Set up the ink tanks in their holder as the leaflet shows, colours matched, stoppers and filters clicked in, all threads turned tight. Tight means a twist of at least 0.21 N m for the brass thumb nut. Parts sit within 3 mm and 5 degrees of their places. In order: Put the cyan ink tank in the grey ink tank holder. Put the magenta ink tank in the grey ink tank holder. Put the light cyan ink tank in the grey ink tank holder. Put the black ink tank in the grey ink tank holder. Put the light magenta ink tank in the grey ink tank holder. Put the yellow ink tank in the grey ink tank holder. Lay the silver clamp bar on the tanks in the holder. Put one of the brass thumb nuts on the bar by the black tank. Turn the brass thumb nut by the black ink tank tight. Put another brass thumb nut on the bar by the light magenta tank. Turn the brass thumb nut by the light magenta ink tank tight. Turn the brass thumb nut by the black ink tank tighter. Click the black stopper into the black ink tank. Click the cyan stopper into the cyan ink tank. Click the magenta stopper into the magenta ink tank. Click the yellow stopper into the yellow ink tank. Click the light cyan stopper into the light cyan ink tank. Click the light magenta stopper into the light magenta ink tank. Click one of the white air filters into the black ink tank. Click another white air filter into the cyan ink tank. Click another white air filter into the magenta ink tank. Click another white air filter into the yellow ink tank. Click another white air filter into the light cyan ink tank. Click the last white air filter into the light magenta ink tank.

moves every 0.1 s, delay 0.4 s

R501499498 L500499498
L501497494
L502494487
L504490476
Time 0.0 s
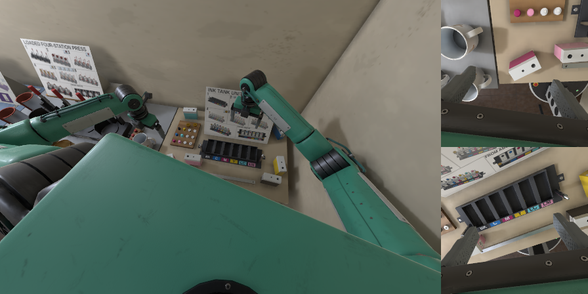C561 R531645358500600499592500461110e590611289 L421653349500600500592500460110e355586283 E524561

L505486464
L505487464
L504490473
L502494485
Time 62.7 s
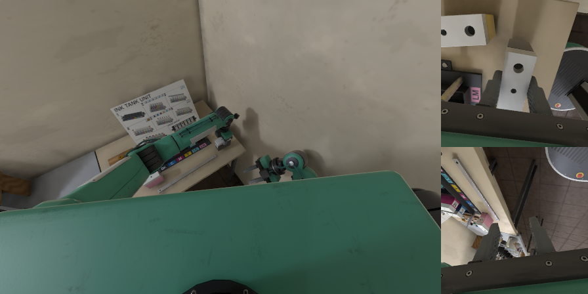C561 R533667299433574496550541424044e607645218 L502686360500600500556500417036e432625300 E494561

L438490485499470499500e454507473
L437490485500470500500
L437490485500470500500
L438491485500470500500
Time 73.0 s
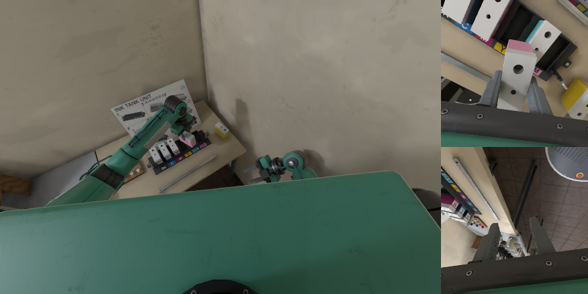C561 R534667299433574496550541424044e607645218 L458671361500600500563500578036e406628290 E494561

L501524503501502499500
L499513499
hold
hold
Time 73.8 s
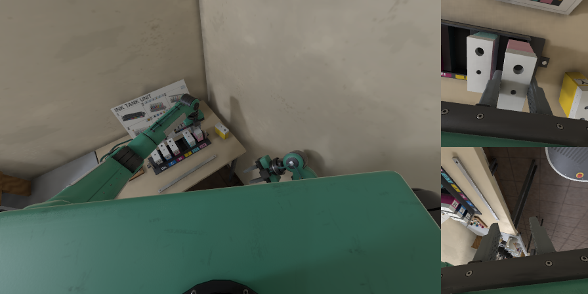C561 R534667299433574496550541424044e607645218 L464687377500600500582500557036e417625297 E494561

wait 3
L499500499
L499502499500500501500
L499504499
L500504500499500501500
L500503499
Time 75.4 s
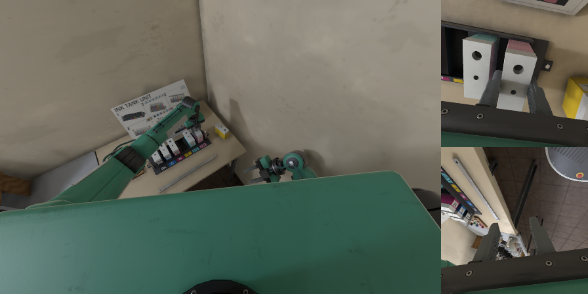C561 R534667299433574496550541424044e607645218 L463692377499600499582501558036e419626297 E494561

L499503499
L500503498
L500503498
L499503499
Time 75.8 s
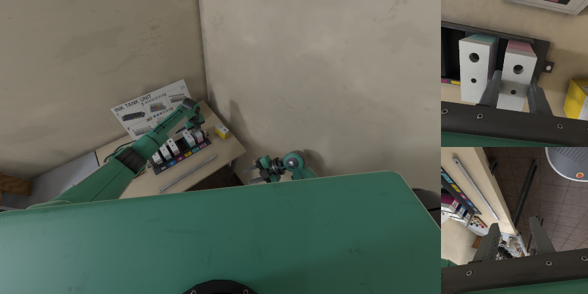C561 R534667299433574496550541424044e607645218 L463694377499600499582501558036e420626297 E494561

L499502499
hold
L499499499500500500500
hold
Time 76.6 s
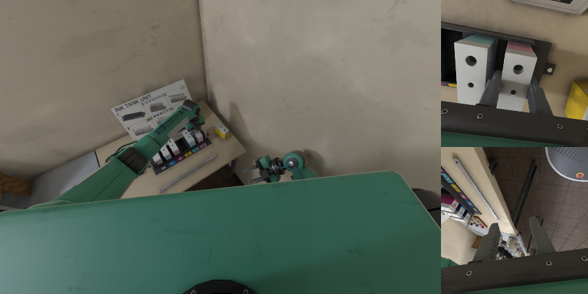C561 R534667299433574496550541424044e607645218 L463696377499600499582501558036e421627297 E494561

L500499499500500500510
L500499499501500500508
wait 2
L499498499
L499492499
L499483499
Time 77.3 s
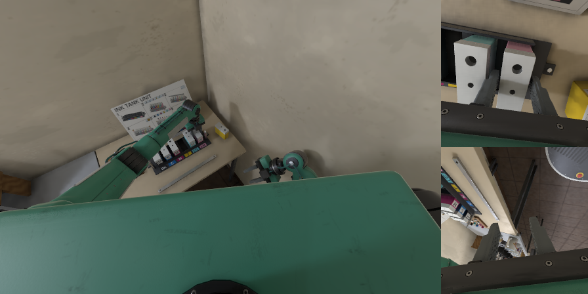C561 R534667299433574496550541424044e607645218 L463696377499600500582501558044e420627296 E494561

L501470499500504500500
L504459500500510500516
L509464501499520500500
L515480502499533500500
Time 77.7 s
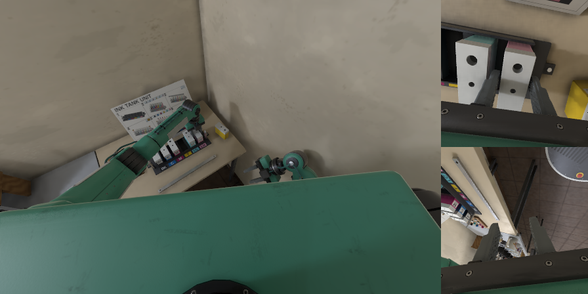C561 R534667299433574496550541424044e607645218 L463694377499600500582501558044e419627296 E494561

L519494504499541500500
L520501504500544500500
L520504504500544499500e512487513
L520504504499544499500e514487513
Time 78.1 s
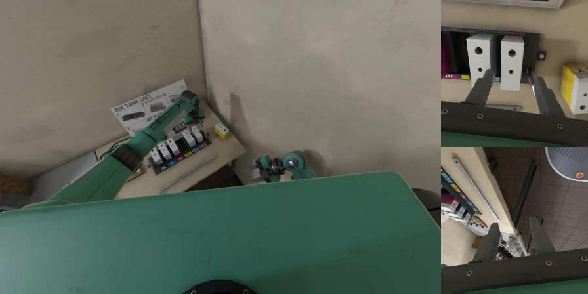C561 R534667299433574496550541424044e607645218 L466680378499600500593501537060e418622300 E494561

L520504504500544500500e516489512
L521505503500545500500e517490511
L520505504500545500500
L519504504500544500500
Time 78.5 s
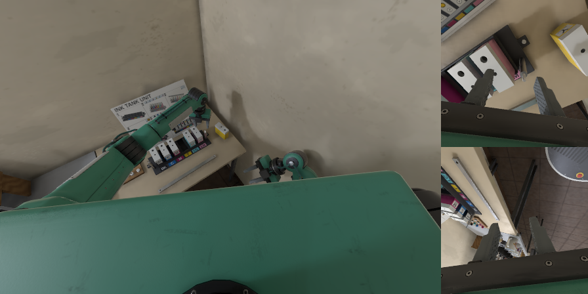C561 R534667299433574496550541424044e607645218 L475681380499600500596500472060e423617306 E494561

L520504504500544499500
L520504503499545499500
L520505503500545500500
L520504504500544500500
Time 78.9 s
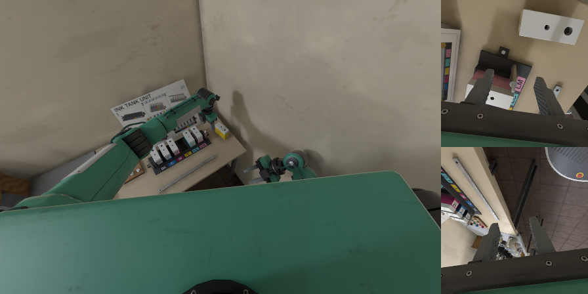C561 R533667299433574496550541424044e607645218 L484683382499600500557500418060e430612310 E494561

L519504504500544500500
L520504504500545500500
L516504503500538500500
L512502502501528500500
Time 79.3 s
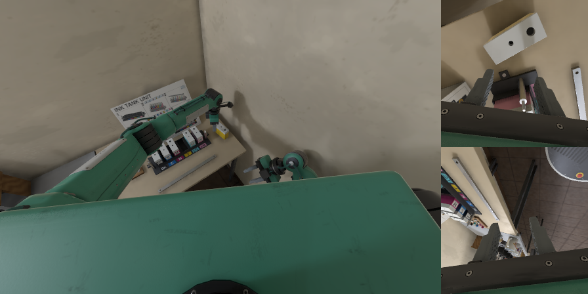C561 R534667299433574496550541424044e607645218 L494686384500600500492500400060e440609313 E494561

L506501500501516500500
hold
hold
hold
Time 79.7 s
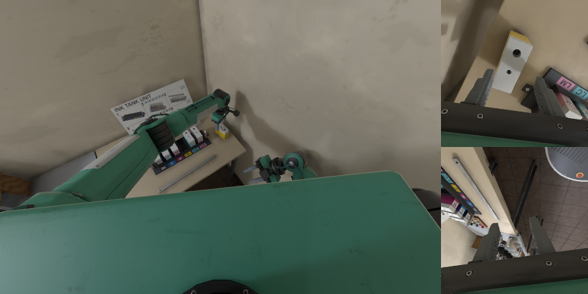C561 R533667299433574496550541424044e607645218 L501688386500600500437500422060e451606314 E494561

hold
L499508498499500499500
L498517498
L499521498
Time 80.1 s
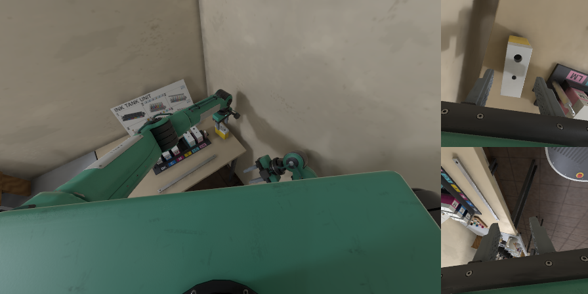C561 R533667299433574496550541424044e607645218 L503689387500600501430500429060e452606314 E494561

L500518499
L500510499
L499502499
hold
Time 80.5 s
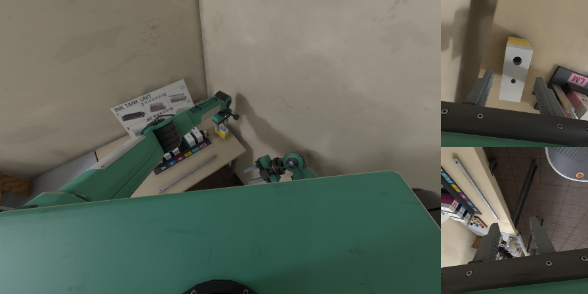C561 R533667299433574496550541424044e607645218 L503694387500600500430500429060e457607312 E494561

hold
hold
hold
L499498497
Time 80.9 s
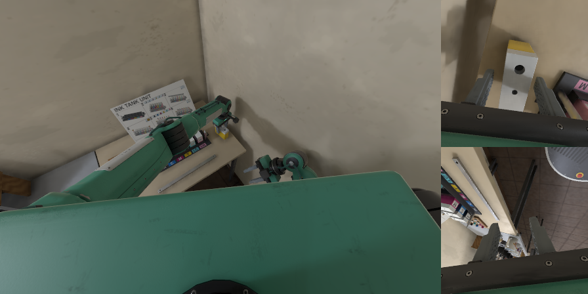C561 R533667299433574496550541424044e607645218 L503698387500600500430500429060e461607311 E494561

L498498497
hold
hold
hold
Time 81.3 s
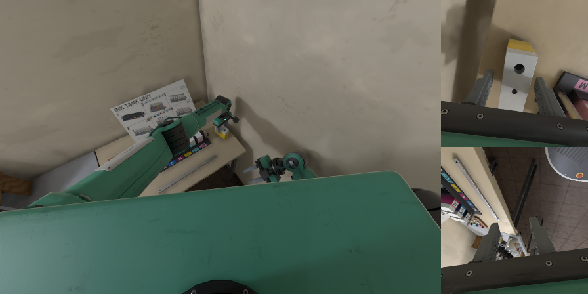C561 R533667299433574496550541424044e607645218 L503698387500600500430500429060e461607311 E494561

L500498498500500500460
L499498498500500500460
L499498498500500500460
L498499498500500500464
L499497498
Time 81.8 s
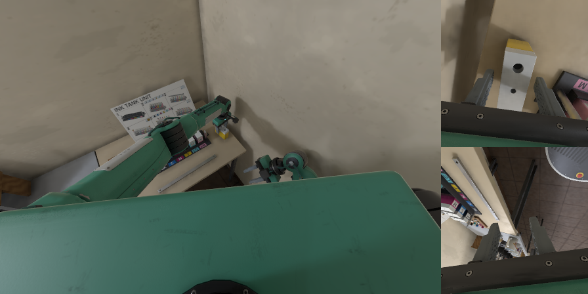C561 R533667299433574496550541424044e607645218 L502698387500600500430500429060e461607311 E494561

L499489498
L498477498e478496507
L495460498501496500500e464492510
L491447496500491500500e459489511
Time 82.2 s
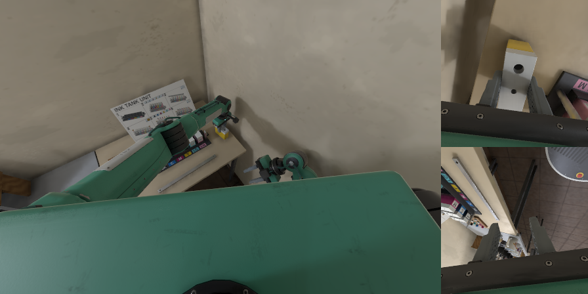C561 R533667299433574496550541424044e607645218 L502698387500600500430500429036e461607311 E494561

L485442493500481499500e456489509
L478445490500471499500e455492505
L472458488500463500500e459497500
L469472487500459500500e464502496
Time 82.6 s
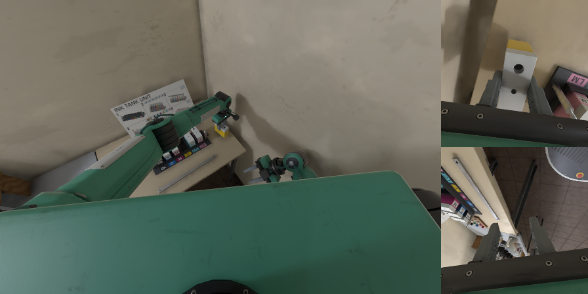C561 R533667299433574496550541424044e607645218 L501686386500600501433500426036e445605315 E494561

L468485487500457500500
L468493487499457500500
L468498486499457499500
L468498486500456500500
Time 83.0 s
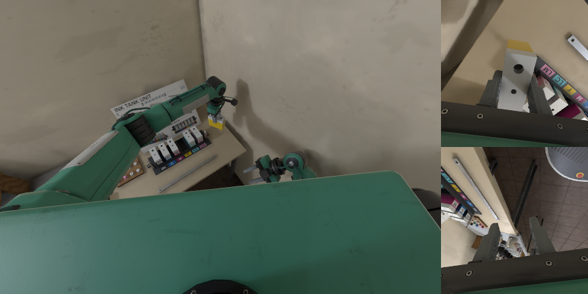C561 R533667299433574496550541424044e607645218 L492666382500600501473501404036e426604315 E494561

L468499486500456500500
L469499487500458500500
L468500486500457500500e478512483
L468499487500457500500e478511482
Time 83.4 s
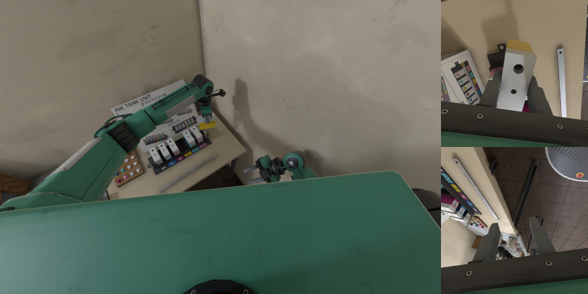C561 R534667299433574496550541424044e607645218 L478664376501600500538500407036e413610308 E494561

L469499487500457500500e481512481
L469500486500457500500e483513480
L469502486500457500500e484513479
L469506486500457500500
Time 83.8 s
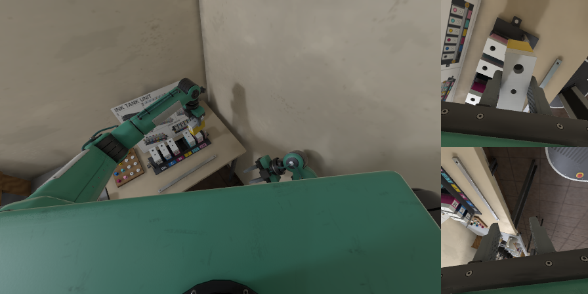C561 R534667299433574496550541424044e607645218 L465664371501600500586500450036e403616300 E494561

L472516488500461500500
L476527489500467500500
L483536492500476500500
L491537495500486500500
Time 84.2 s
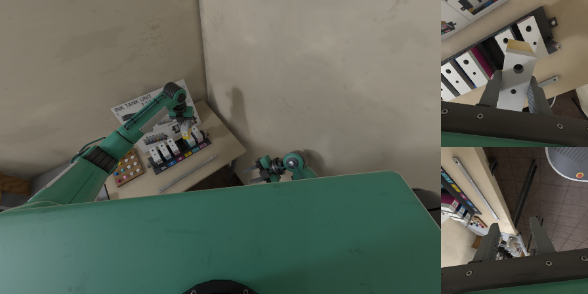C561 R534667299433574496550541424044e607645218 L451664365501600500599499513036e396622290 E494561

L496532497500493500500
L499523498
L500511499
hold
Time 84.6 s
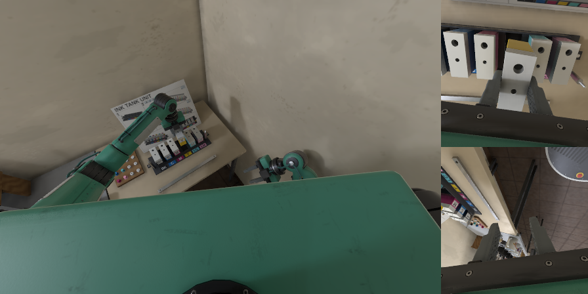C561 R534667299433574496550541424044e608645218 L442678361501600500584499554036e396629281 E494561

hold
hold
hold
hold
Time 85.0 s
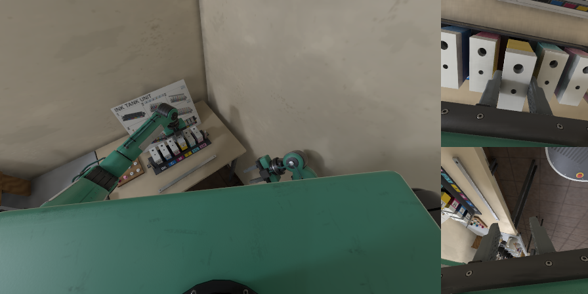C561 R534667299433574496550541424044e607645218 L441687361501600500582499557036e397631280 E494561

L501499500
hold
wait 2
L500499499
L500502499
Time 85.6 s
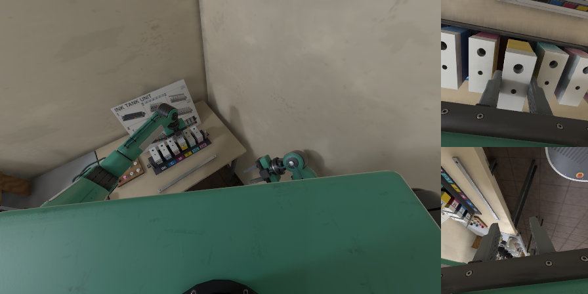C561 R534667299433574496550541424044e607645218 L442687361501600500582499557036e397631280 E494561

L501504499
L501504500
L500503500
L500503499
L500503498
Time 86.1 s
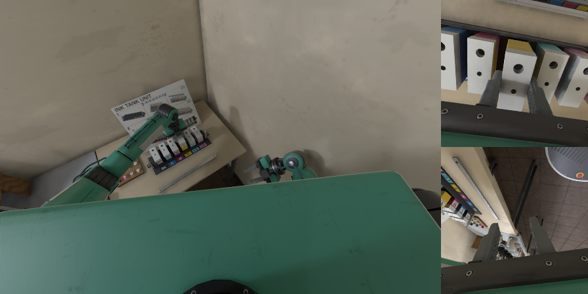C561 R534667299433574496550541424044e607645218 L442688361501600500582499557036e397631280 E494561

L500503499
L500503499
L500504499
L500504499
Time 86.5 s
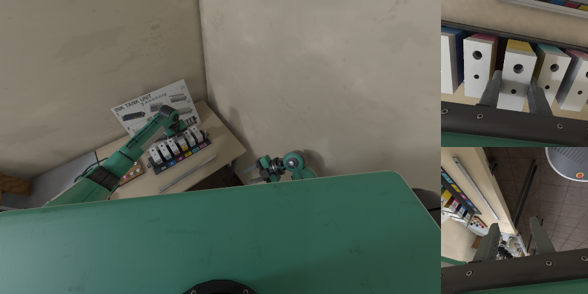C561 R534667299433574496550541424044e607645218 L442690361501600500582499557036e398631280 E494561

L500503499
L500503499
L500503499
L500503499
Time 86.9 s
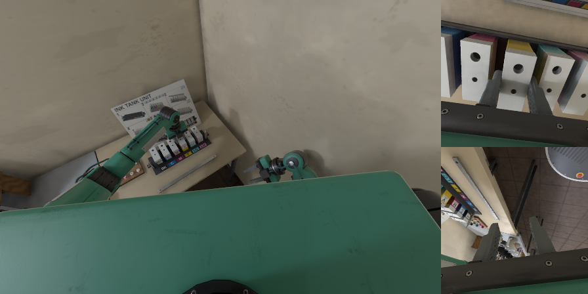C561 R534667299433574496550541424044e607645218 L442693361501600500582499557036e399632280 E494561

L500503499
L500503499
hold
L500500499
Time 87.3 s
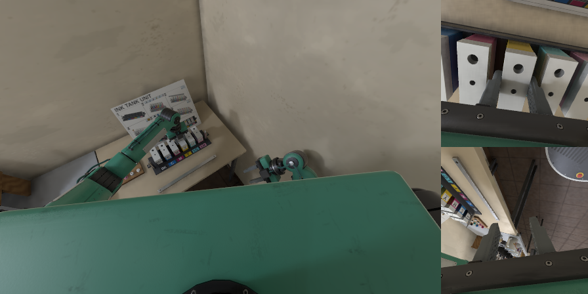C561 R534667299433574496550541424044e607645218 L442695361501600500582499557036e399632279 E494561

hold
hold
L500499499
hold
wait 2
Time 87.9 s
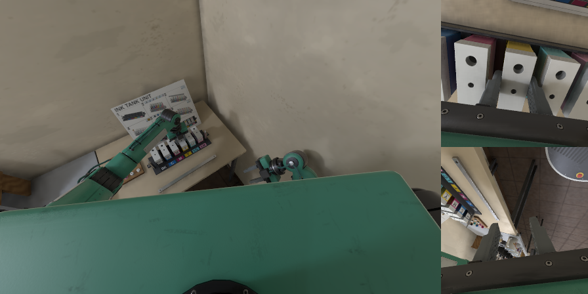C561 R534667299433574496550541424044e607645218 L442696361501600500582499557036e399633279 E494561

L500498499
hold
hold
hold
L500499499500500500510
L500500499500500500508
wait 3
L499492499
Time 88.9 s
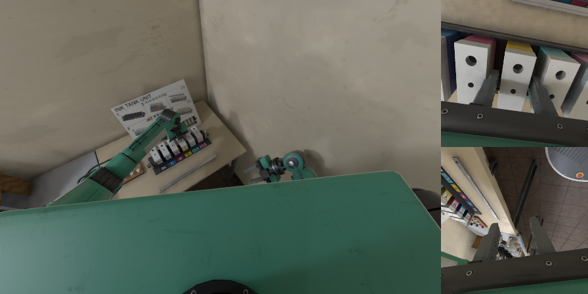C561 R534667299433574496550541424044e607645218 L442696361501600500582499557045e400633279 E494561

L499483499
L501473496500503501500
L503468491500508501490
L505476481500519500500
L508491469500531500500
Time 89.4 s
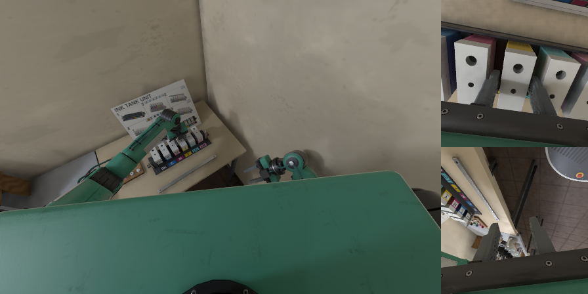C561 R534667299433574496550541424044e607645218 L442694361501600500582499557044e399632280 E494561

L511502461500539500500
L512504458500542500500
L512505458499543500500e481493489
L513506458499543500500e482492492
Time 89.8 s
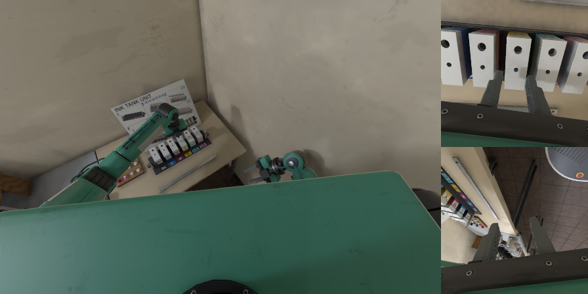C561 R534667299433574496550541424044e607645218 L443683355500600500592500539034e392630277 E494561

L513508458499543500500
L513511458499543500500
L511522465500536500500
L508536473500528500500
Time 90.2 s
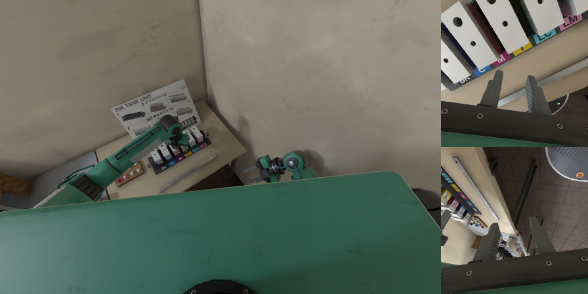C561 R534667299433574496550541424044e607645218 L449685340500600501599500483034e386628272 E494561

L505537483499516500500
L502528493499506500500
L500517498500502500500
L500505499
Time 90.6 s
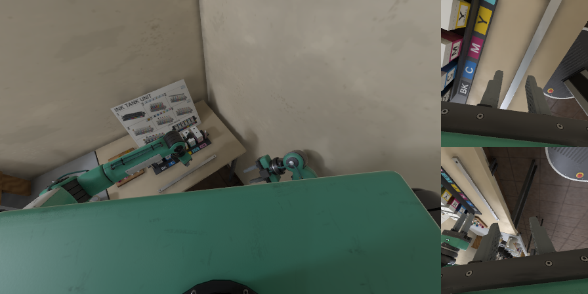C561 R534667299433574496550541424044e607645219 L455693321500600501567501426034e381627268 E494561

hold
hold
L500508499
L500516499500500499500
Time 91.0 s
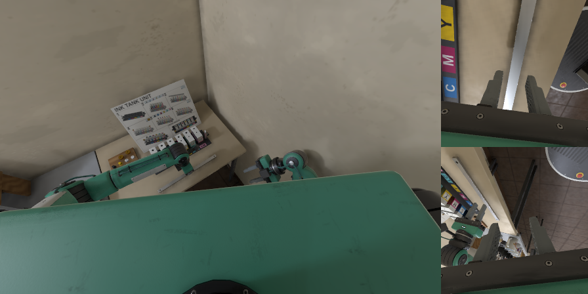C561 R534667299433574496550541424044e607645218 L455704319500600500559500419034e382629266 E494561

L500517498
L500513498
L500508499
hold
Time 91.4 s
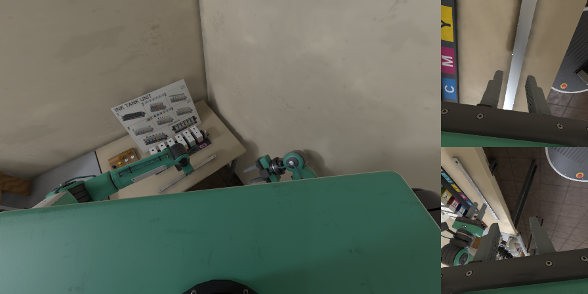C561 R534667299433574496550541424044e607645219 L455707318500600500559500419034e383630266 E494561

hold
hold
L500499499500500500466
hold
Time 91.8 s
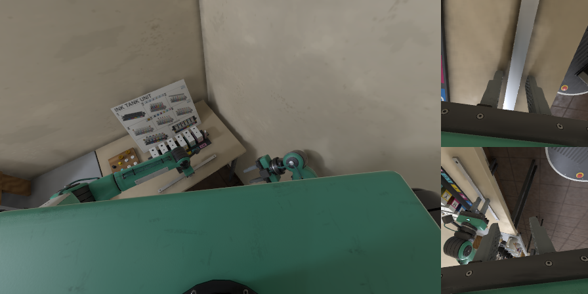C561 R534667299433574496550541424044e607645219 L456712318501600500559499419034e384632265 E494561

hold
hold
L499495500
L498486502
L496478509
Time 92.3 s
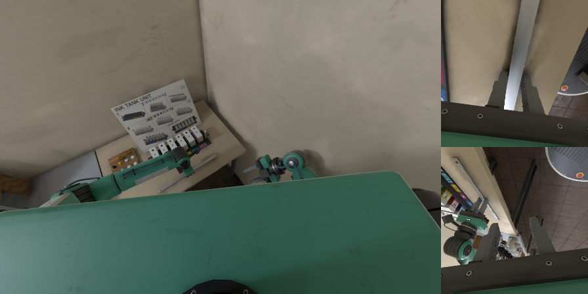C561 R534667299433574496550541424044e607645219 L456712318501600500559499419018e384632265 E494561

L492473518
L489471525
L488472527
L488472528
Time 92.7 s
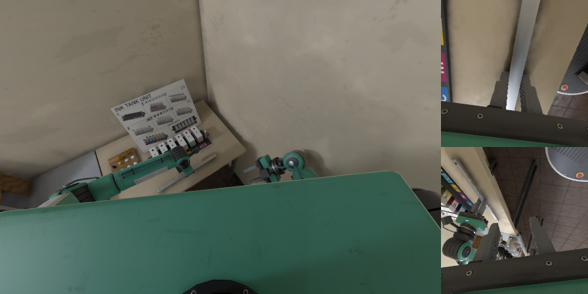C561 R534667299433574496550541424044e607645219 L455708319501600500559500419018e383630266 E494561

L488472527500501500500
L487471528
L487472527e498484517
L488474527
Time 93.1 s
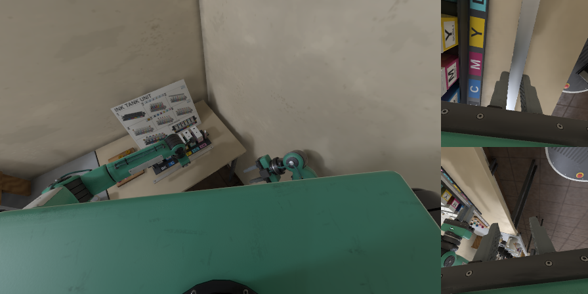C561 R534667299433574496550541424044e607645218 L450696330501600500559499419018e381624272 E494561

L489478525
L492488518500501501500
L495501510
L498507504
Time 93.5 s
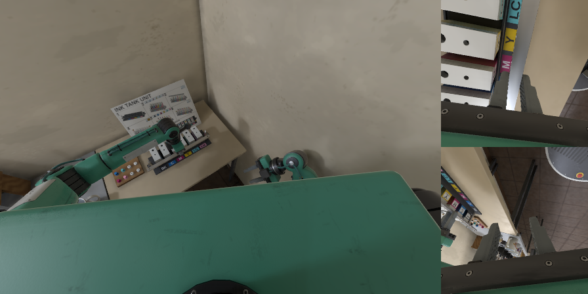C561 R534667299433574496550541424044e607645218 L444684343501600500558499418018e380618279 E494561

hold
hold
hold
L501499498
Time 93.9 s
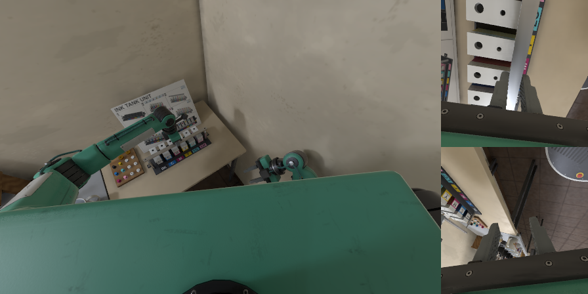C561 R534667299433574496550541424044e607645218 L441682350500600499557500418018e381617281 E494561

L501500498500500499500
L501501499
L501502499
L501503499
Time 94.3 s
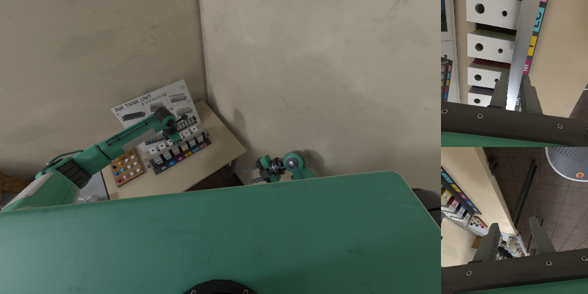C561 R534667299433574496550541424044e607645218 L441683350500600500557500418018e381617281 E494561

L500502499
L500501499500499500500
hold
L500500499
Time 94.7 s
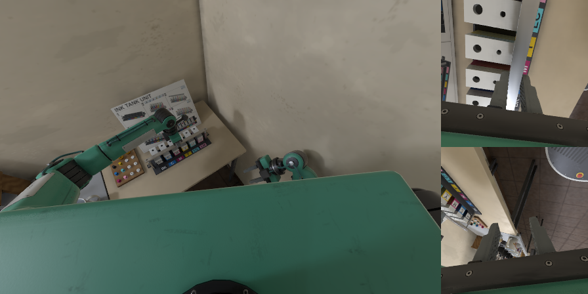C561 R534667299433574496550541424044e607645218 L442684350501600500557499418018e381618281 E494561

L500500499501501500500
L500500499501502499500
hold
L500500498
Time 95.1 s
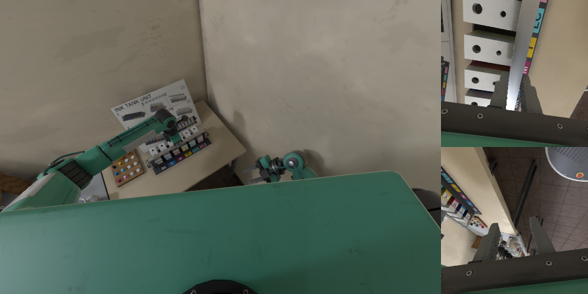C561 R534667299433574496550541424044e607645218 L441685350501600499558499419018e381618281 E494561

L501501498500500500500
L501503499
L501503499
L500503499
